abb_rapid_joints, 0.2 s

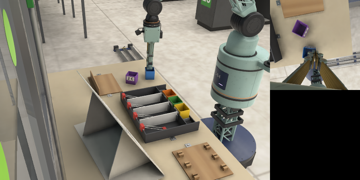R joints 8 30 130 0 20 10, 591 -82 65, 0 0 -100, -31 -95 0, 2. Torso joints 122. Camera 1158 1164 754, -30 -79 -53, -94 35 1
MoveAbsJ [8.4,30.1,130.1,0.1,19.8,9.8], vmax, fine, tool0;
g_MoveTo 1.6;
Set_torso [122.4];

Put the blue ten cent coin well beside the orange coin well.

MoveAbsJ [8.3,28.1,129.7,0.1,22.1,9.9], vmax, fine, tool0;
g_MoveTo 0.1;
